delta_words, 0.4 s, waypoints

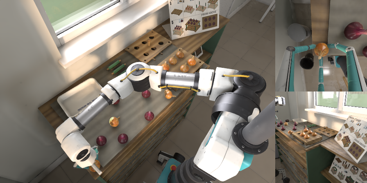R -225 937 198, 0 100 0, 96 0 28, 49, tips 0 -29 199, 27 16 199, -28 16 199. Base. Camera 969, -1 83 56, 100 1 0

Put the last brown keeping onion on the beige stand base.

R right 24 up 66 away 27 close 15t500513497i481489495m519490495 B500500500
